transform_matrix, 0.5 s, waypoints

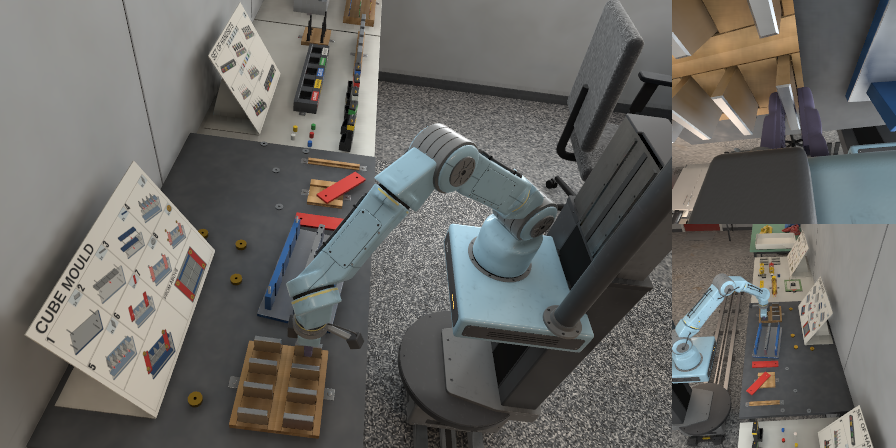R 525 357 46, -1 1 -100, 0 -100 -1, 13. Base. Camera 511 857 928, -1 -70 -71, -99 -8 10
matrix: 1.000 0.000 -0.008 0.525 0.000 -1.000 0.013 0.357 -0.008 -0.013 -1.000 0.046; gripper: 0.013
base: 0.000 0.000 0.000

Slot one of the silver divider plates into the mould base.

matrix: 1.000 0.001 -0.008 0.525 0.001 -1.000 0.013 0.357 -0.008 -0.013 -1.000 0.046; gripper: 0.000
